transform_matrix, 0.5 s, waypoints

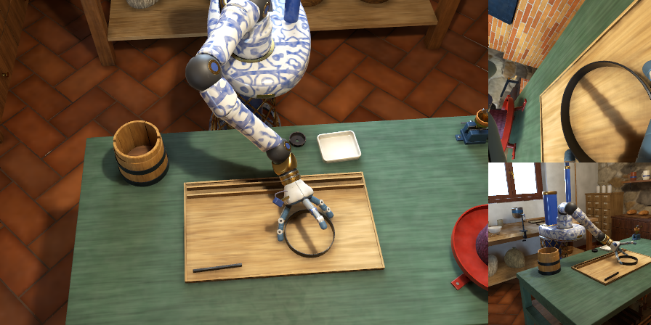R 671 134 68, 82 33 -47, -44 -17 -88, 142, tips 0 -99 135, 86 50 135, -86 50 135. Base. Camera 1311 -118 1442, -54 4 -84, 8 100 0
matrix: 0.376 -0.437 0.817 0.671 -0.927 -0.174 0.333 0.134 -0.003 -0.882 -0.471 0.068; gripper: 0.142; thumb: 0.000 -0.099 0.135; index: 0.086 0.050 0.135; middle: -0.086 0.050 0.135
base: 0.000 0.000 0.000

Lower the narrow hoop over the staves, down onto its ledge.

matrix: 0.376 -0.437 0.817 0.671 -0.927 -0.174 0.333 0.134 -0.003 -0.882 -0.470 0.064; thumb: 0.000 -0.092 0.141; index: 0.083 0.048 0.138; middle: -0.084 0.049 0.137
